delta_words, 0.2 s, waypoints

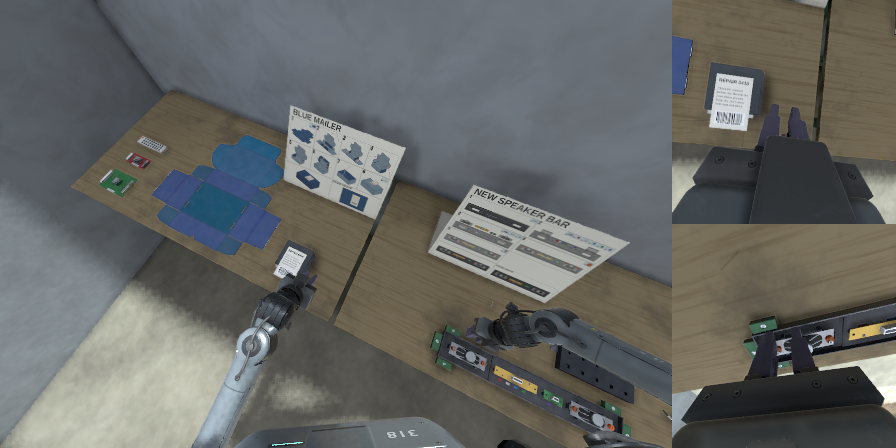R 452 866 -41, -5 99 -10, 87 -1 -49, 22. L -83 772 129, 27 82 51, 88 0 -48, 16. Base. Head -4 68. Camera 946, 0 93 38, 100 0 0

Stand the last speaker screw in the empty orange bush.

R right 26 away 19 tipaway 12 cw 2 tipright 7 L right 0 B500500500
